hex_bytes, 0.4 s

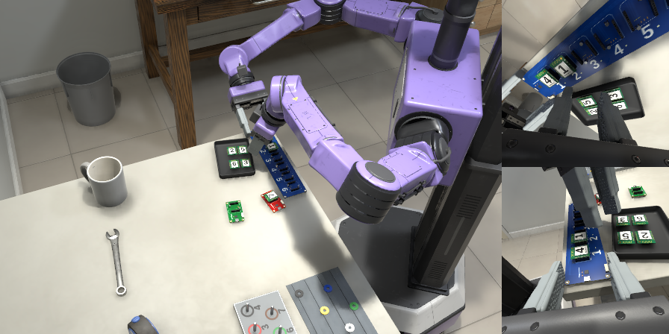R 37 1015 1053, 33 40 -85, -93 0 -36, 59. L 32 985 966, -28 94 19, -46 4 -89, 36. Camera 1033, 1 74 67, 100 -1 0

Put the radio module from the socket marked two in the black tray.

8008008008008008007A98936E37FB961772B379E7
